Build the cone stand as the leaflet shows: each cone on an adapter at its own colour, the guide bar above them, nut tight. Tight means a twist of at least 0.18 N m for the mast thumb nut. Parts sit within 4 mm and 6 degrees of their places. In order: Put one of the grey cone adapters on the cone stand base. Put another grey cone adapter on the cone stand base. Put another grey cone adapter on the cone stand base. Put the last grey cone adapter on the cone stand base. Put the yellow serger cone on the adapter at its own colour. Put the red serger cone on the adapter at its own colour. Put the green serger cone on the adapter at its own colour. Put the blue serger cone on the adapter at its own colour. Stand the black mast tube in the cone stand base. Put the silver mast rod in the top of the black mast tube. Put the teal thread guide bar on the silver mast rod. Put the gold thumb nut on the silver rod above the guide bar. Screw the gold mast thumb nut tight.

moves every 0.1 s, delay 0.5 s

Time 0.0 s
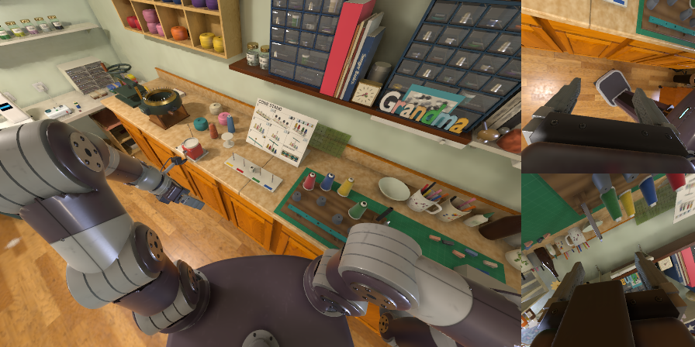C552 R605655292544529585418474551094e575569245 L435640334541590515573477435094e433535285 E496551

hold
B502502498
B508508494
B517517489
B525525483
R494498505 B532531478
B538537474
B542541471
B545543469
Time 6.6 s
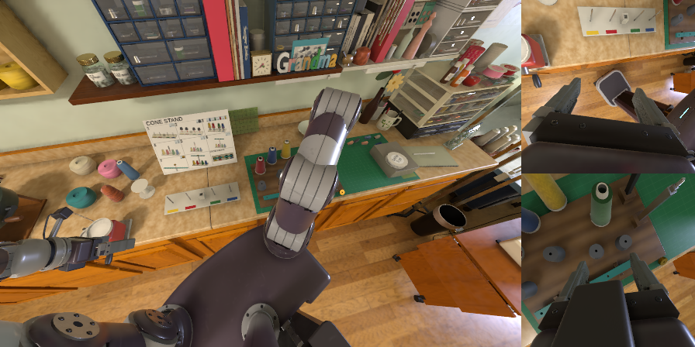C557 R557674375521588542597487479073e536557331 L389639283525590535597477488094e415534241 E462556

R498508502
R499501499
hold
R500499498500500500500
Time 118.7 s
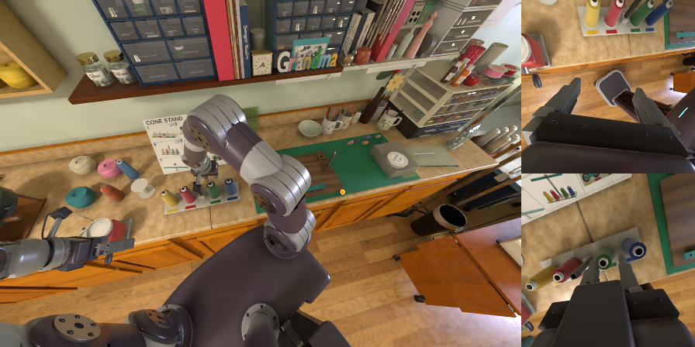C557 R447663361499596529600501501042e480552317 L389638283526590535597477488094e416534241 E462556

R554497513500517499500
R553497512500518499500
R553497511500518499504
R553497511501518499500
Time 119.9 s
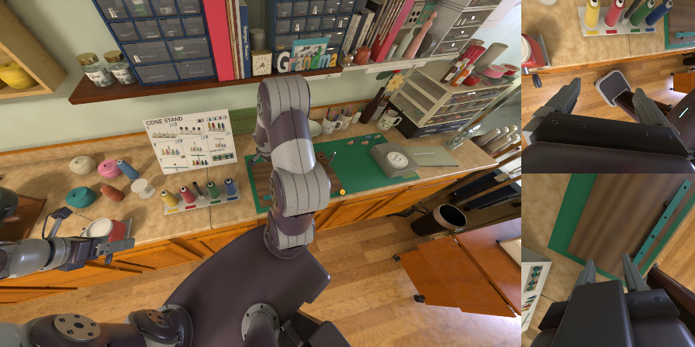C556 R515660378518596521574501432051e510548327 L389639283526590535597477488094e416534241 E462556

R552497512501514499500
R552496512500513499500
R552496512500512499500
R552496512501511499500
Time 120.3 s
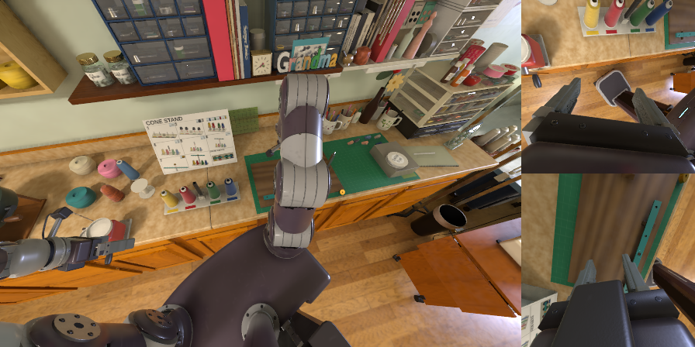C557 R538659384523596516556500417051e520550331 L389638283526590535597477488094e416534241 E462556

R552497512501510499500
R550497511500509498500
R545497510500508498500
R532501507501506499500
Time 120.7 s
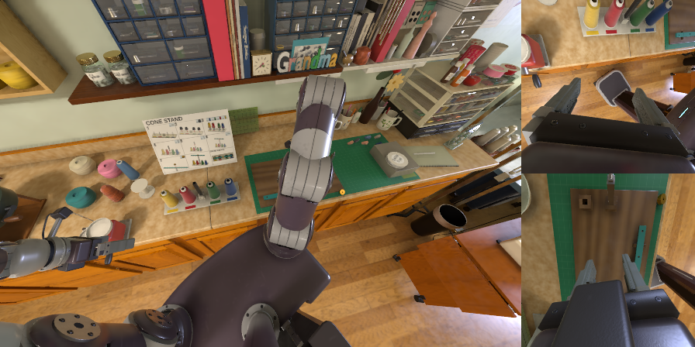C557 R561658389526596511539500408051e531554336 L389638283525590535597477488094e416534241 E462556

R518505503501503499500
R508503500
hold
hold
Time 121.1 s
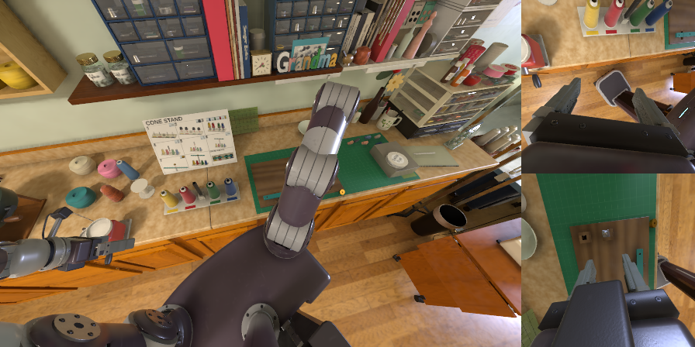C557 R580658394527596507527500404051e539559340 L389638283525590535597477488094e415534241 E462556

hold
hold
hold
hold
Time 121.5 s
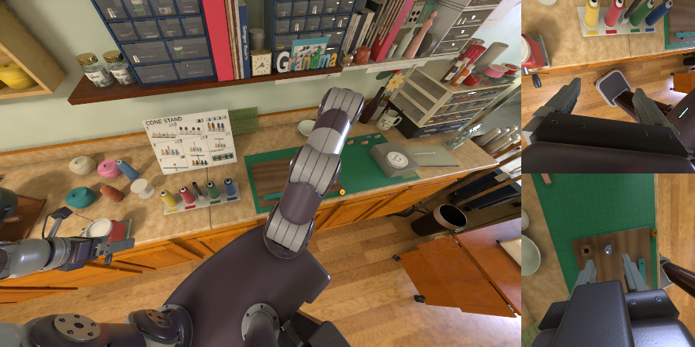C557 R587659396528596507523500403051e544563342 L389638283525590535597477488094e415534241 E462556

R499499498
R498498498
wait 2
R500499498
hold
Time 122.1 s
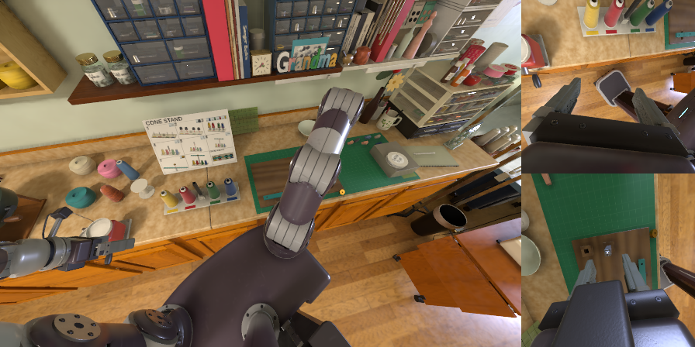C557 R587659396529596507523500403051e544563342 L389638283525590535597477488094e415534241 E462556

R502505499
R505516501
R508525502500500500503
R510530503
R509530502501500500480
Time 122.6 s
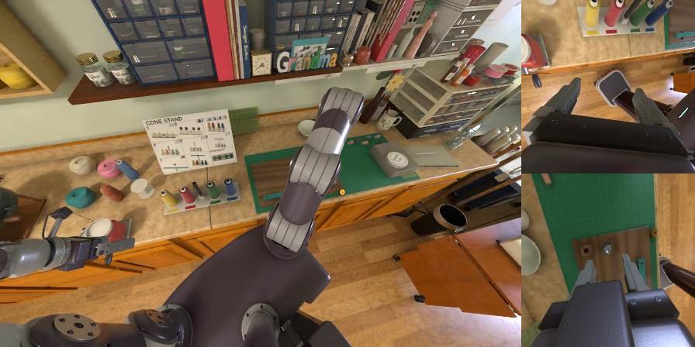C557 R587659395529596507523500403051e544563342 L389638283525590535597477488094e415534241 E462556

R504526500
R501519499500500500487
R500511499
R499506499
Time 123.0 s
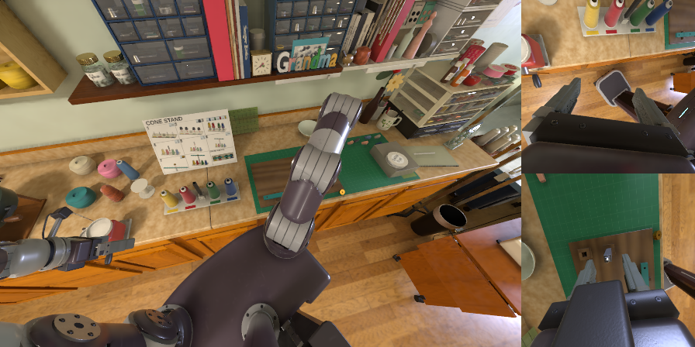C557 R590670396528596506523500403054e547571345 L389638283525590535597477488094e415534241 E462556

R499501498501500499500
R500499498
hold
R500499499500500500472
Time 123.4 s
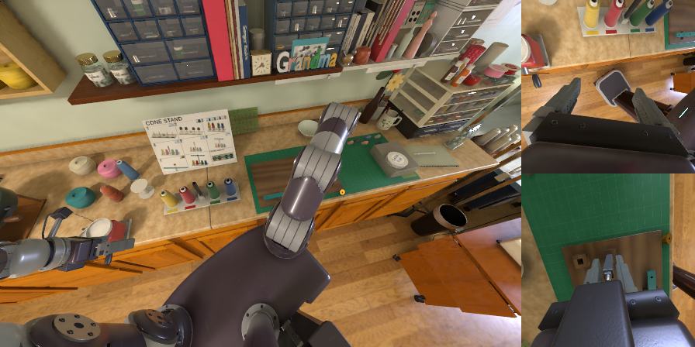C557 R591679397528596506523500403029e549578348 L389638283525590535597477488094e415534241 E462556

hold
hold
hold
hold
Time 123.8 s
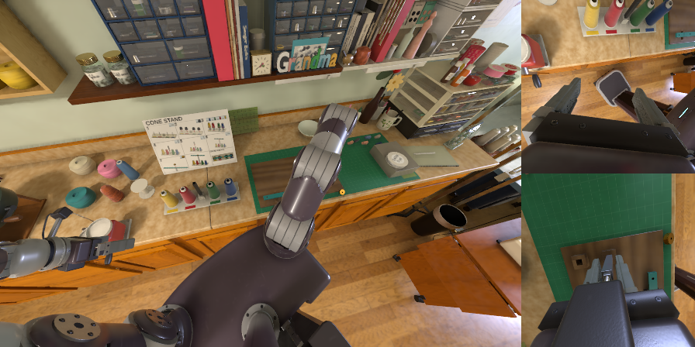C557 R591680397529596507523500403029e549578348 L389638283525590535597477488094e415534241 E462556

hold
R499492499
R499480499
R500473498
R500474498
R500481498
R500491499
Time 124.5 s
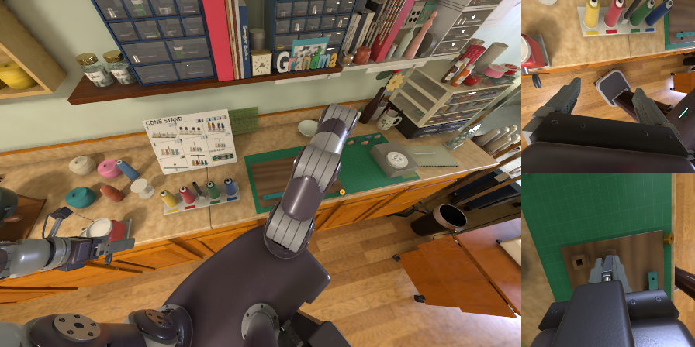C557 R591680397529596506523500403018e549577348 L389638283525590535597477488094e415534241 E462556

hold
hold
hold
hold
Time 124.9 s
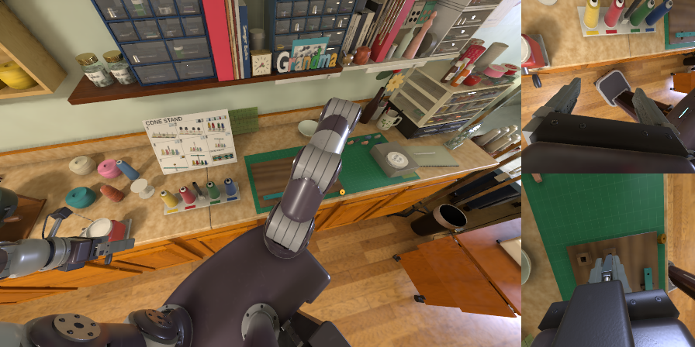C557 R591670397529596507523500403018e548571345 L389638283525590535597477488094e415534241 E462556

R486495495500498500500
R471491491500496500500
R459487488500494500500
R451485486500492501500
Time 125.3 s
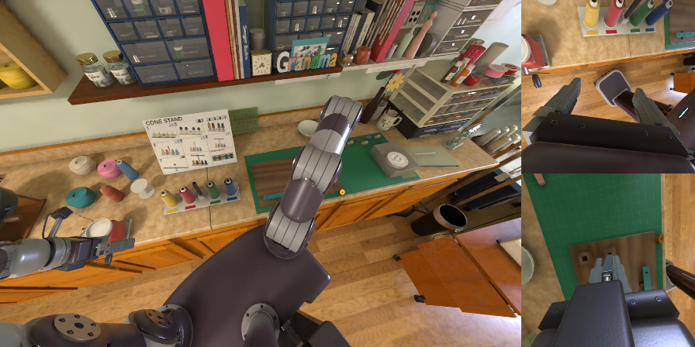C557 R591669397529596507523500403018e548571345 L389638283525590535597477488094e415534241 E462556

R449486485500490501500
R449486485499490501500
R448486485499490501500
R448487485499489501500
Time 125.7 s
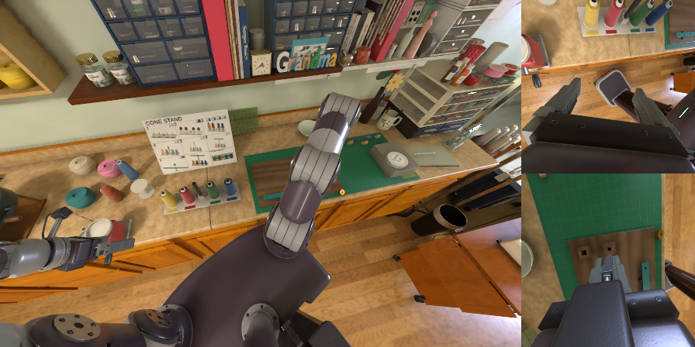C557 R583666395529595508527500404018e541564342 L389638283525590535597478488094e415534241 E462556

R448487486499487501500
R447487486500487501500
R447487485500486501500e476483483 Le500501500
R447487485499485501500
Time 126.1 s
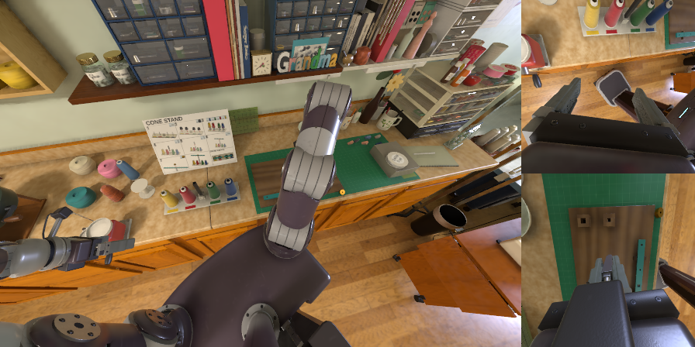C557 R564661390528595512539500408018e532556337 L389639283525590535597477488094e416534241 E462556

R448488485499485501500
R448489486499484501500
R448489486499483501500
R447488486500483501500
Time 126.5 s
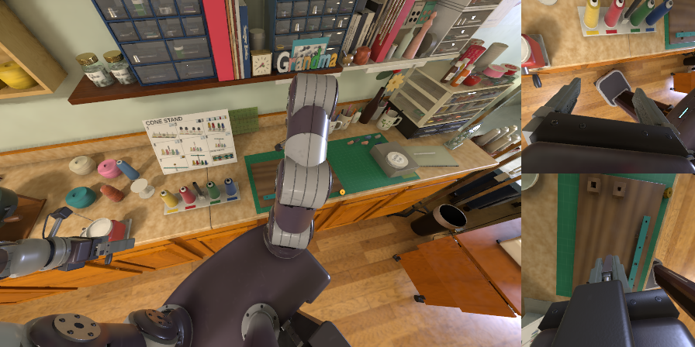C557 R538655384525595518557500418018e518546327 L389639283525590535597477488094e416534241 E462556

R447489485500482501500
R447490485499482501500
R447489486499482501500
R447489486499482501500
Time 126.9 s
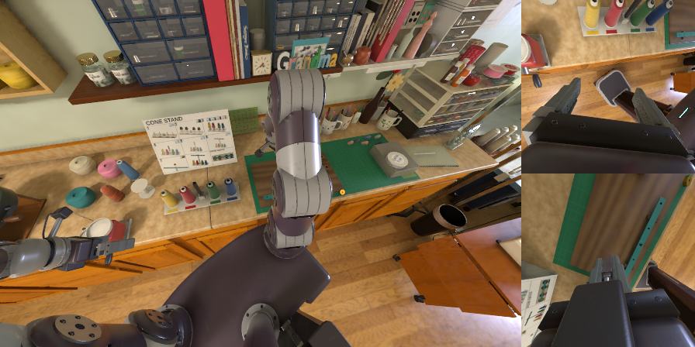C557 R517650379521595522573500431018e511542321 L389639283525590535597477488094e416534241 E462556

R447490486499482501500
R447490486499483501500
R447490486500483502500
R447490486500484502500
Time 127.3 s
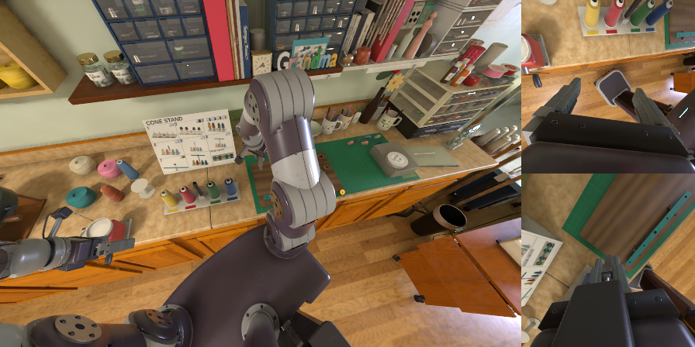C556 R491645372514595527590499456018e502539312 L389639283525590535597477488094e416534241 E462556

R447491486499484501500
R447491486499485501500
R446491486500486501500
R447491486500487501500
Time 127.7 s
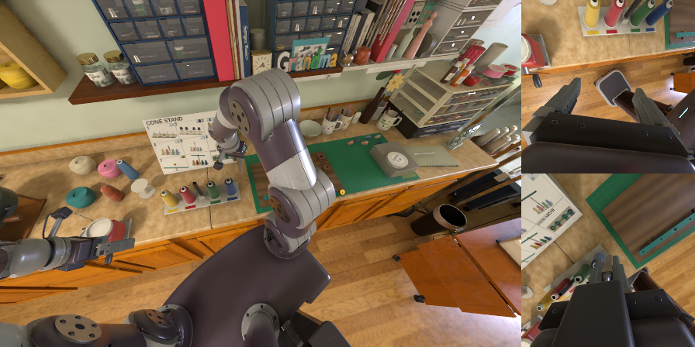C556 R470641367508595529597499478018e497539310 L389639283525590535597477488094e416534241 E462556

R449491486500488501500
R455493487500490501500
R471502491500493501500
R486510496
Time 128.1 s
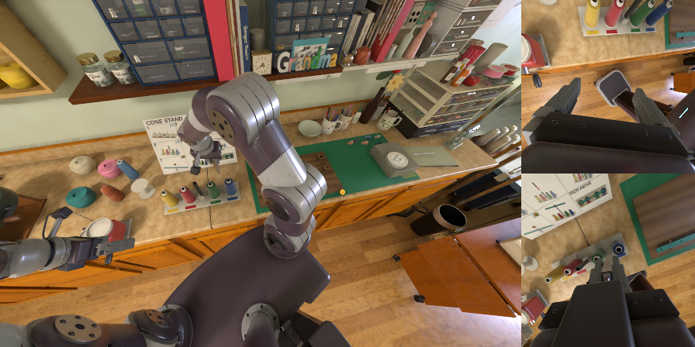C556 R444636360499596530600500503018e487541308 L389639283525590535597477488094e416534241 E462556

R496508499
R500502499
R502499499500499500500
hold
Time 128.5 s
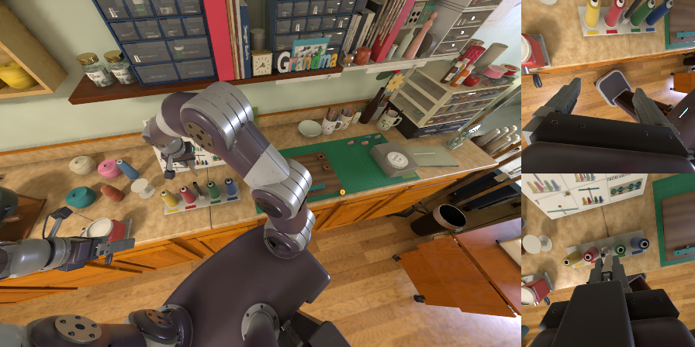C556 R425633355495595529598499518018e480543308 L389639283525590535597477488094e417534241 E462556

R501499499
hold
hold
hold
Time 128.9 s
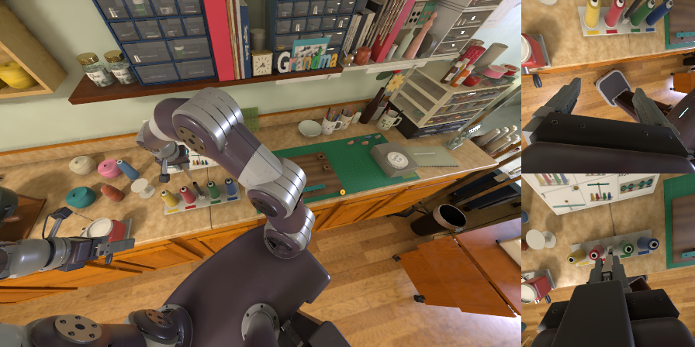C557 R421637354494595529598500521018e477545308 L389639283525590535597477488094e416534241 E462556

R502499500
R503499501
hold
hold
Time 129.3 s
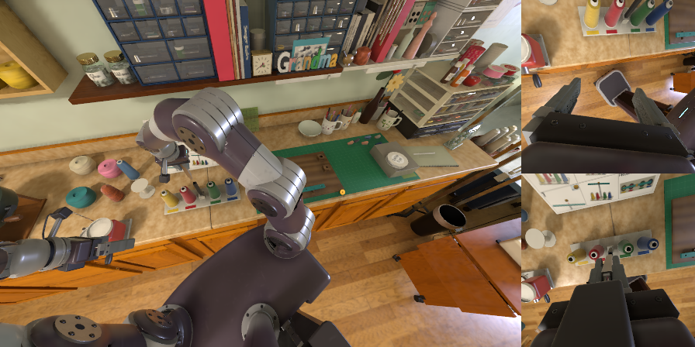C556 R421637354494595529598500522018e477545308 L389639283526590535597477488094e416534241 E462556

hold
hold
hold
hold
hold
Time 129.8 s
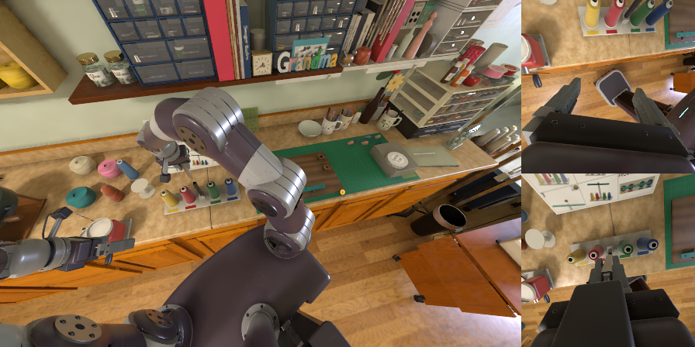C556 R421637355494595529598500522018e477545309 L389639283526590535597477488094e416534241 E462556

hold
R502508499
R502516499
R501518499
R501514500
R501509500
R502506499
R502504499
R502505499
R502511499499500500500
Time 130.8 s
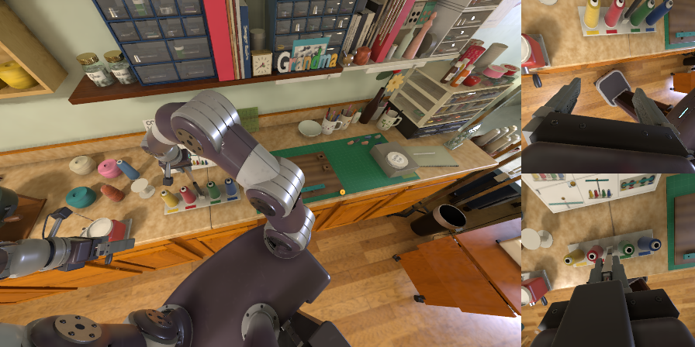C556 R421643354494596529598499522018e474548310 L389639283525590535597477488094e416534241 E462556

R502516499
R503520499
R503522500
R503520502
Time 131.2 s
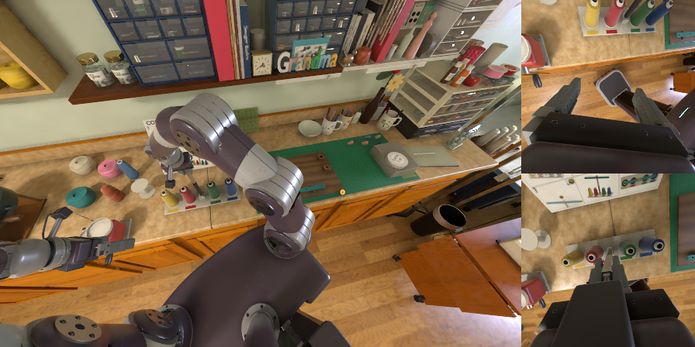C556 R421645355493595530598500521018e473549310 L389639283525590535597477488094e416534241 E462556

hold
hold
hold
R503507501
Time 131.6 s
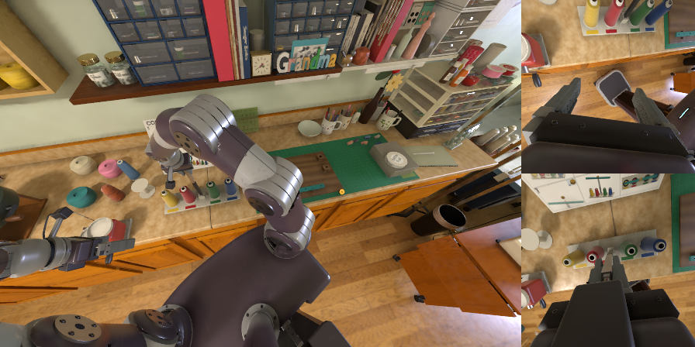C556 R420646355492595531598501521019e472550312 L389639283525590536597478488094e415535243 E462556

R503499501
R501490502
R501482501
R502480499
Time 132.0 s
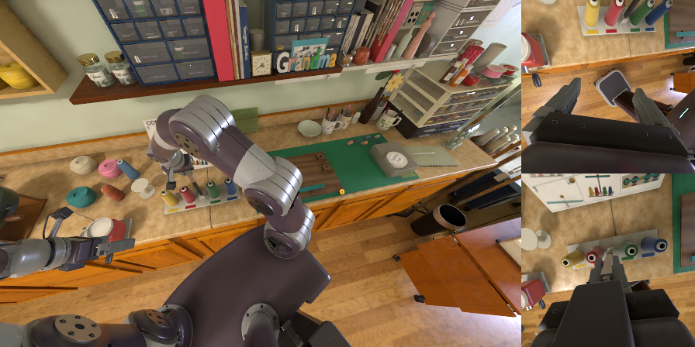C556 R420647355492595531598501521018e472550312 L389639283525590535597477488094e415535243 E462556

R503482498
R502488499
hold
hold
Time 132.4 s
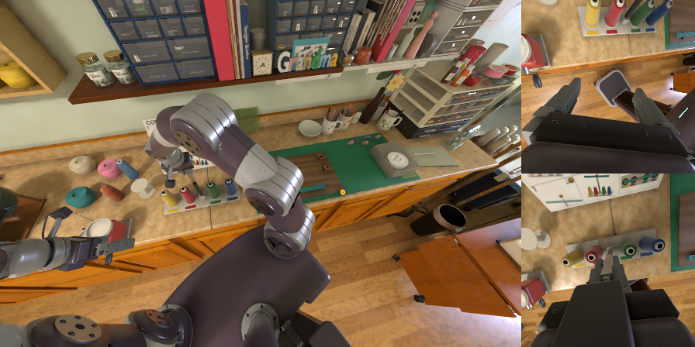C557 R421644354494596528598500522018e475548309 L389639283526590535597477488094e417534241 E462556

hold
hold
hold
hold
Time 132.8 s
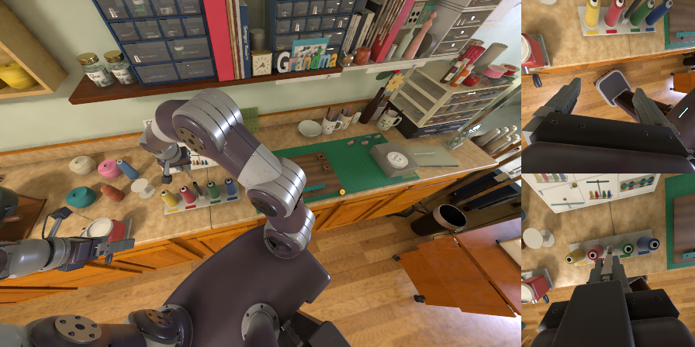C556 R421639355494596529598500522018e476546309 L389638283525590535597477488094e416534242 E462556

hold
hold
hold
hold
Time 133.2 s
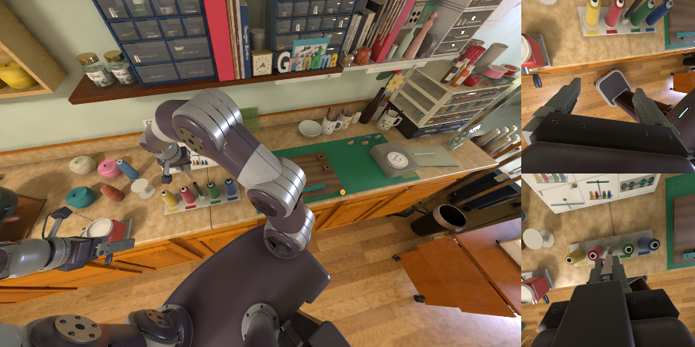C556 R422639354494596529598500521018e476546309 L389639283526590535597477488094e417534241 E462556

hold
hold
R501508499
R501516499
R501516499
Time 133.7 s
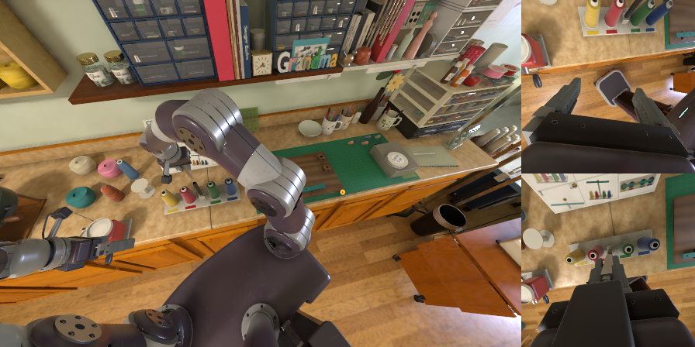C556 R422639354494596529598500521018e476546309 L389639283526590535597477488094e416534241 E462556

R501512500
R502509499
R502506499
R501504499
R502505500
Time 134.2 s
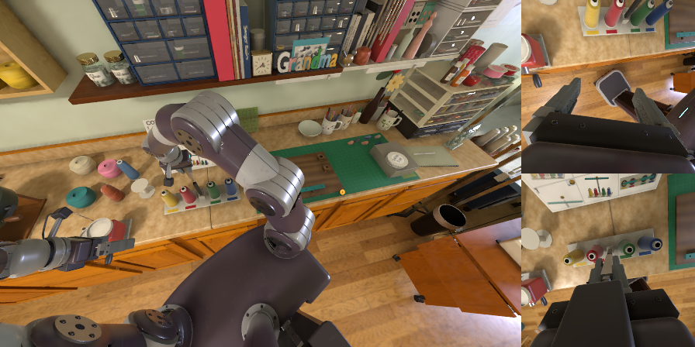C556 R421644354494596529598500521018e475548310 L389639283525590535597477488094e416534241 E462556

R502510500
R502516499
R503519499
R503521500
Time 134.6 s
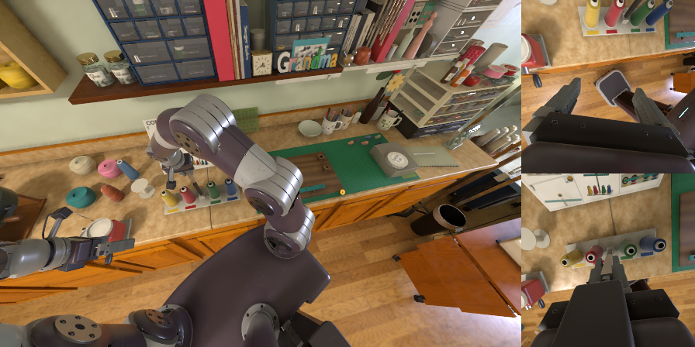C556 R421647354493595529598500521018e473550311 L389639283525590535597477488094e416534241 E462556

R503521501
R503519502
hold
hold
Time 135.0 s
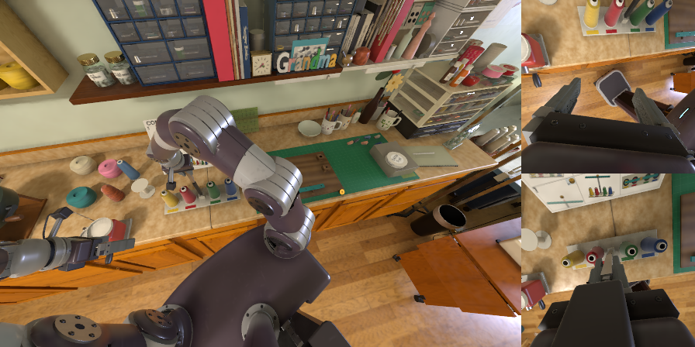C556 R420648355492595531598501521018e472550312 L389639283525590536597478488094e415535243 E462556

R503508502
R503500502
R502491502
R501483501
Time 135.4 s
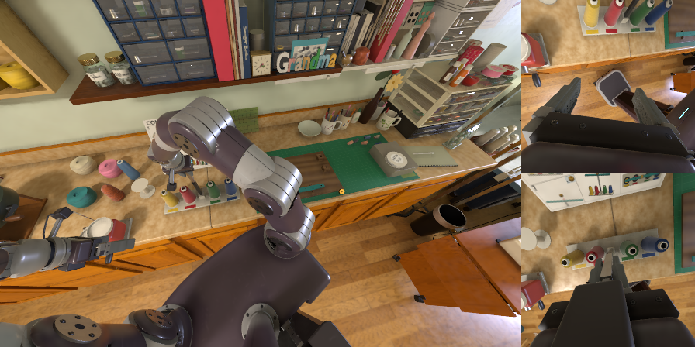C556 R420649355492595531598501522018e471551312 L389639283525590536597477488094e415535243 E462556

R502479499
R503481498
R502488499
hold
hold
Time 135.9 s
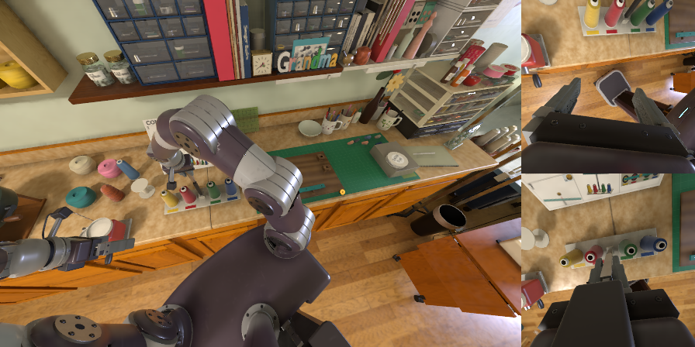C557 R421646354494596529598500522018e474549310 L389639283526590535597477488094e417534241 E462556

hold
hold
hold
hold
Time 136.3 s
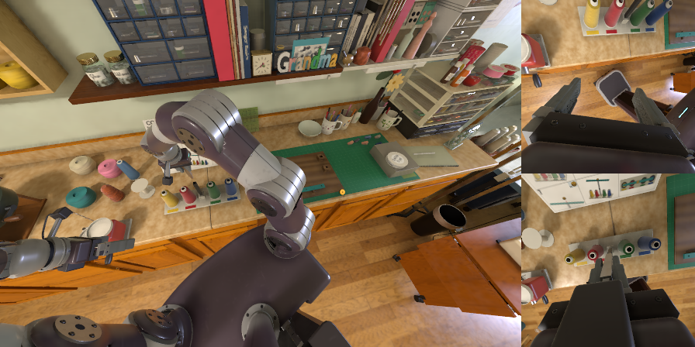C556 R421640354493596529598500522018e476547310 L389638283525590535597477488094e416534241 E462556

hold
hold
hold
hold
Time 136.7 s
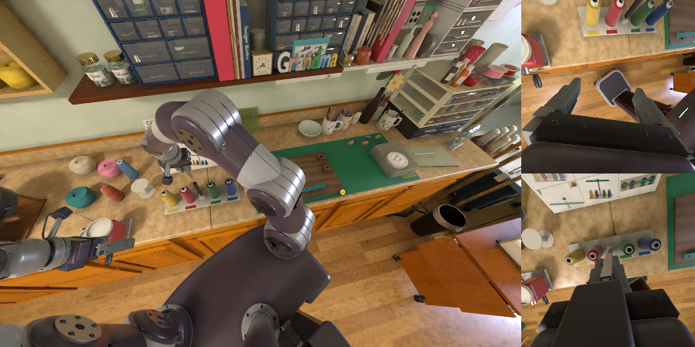C557 R421640354494596529598500521018e476547309 L389639283526590535597477488094e417534241 E462556

hold
hold
R501508500
R501516500
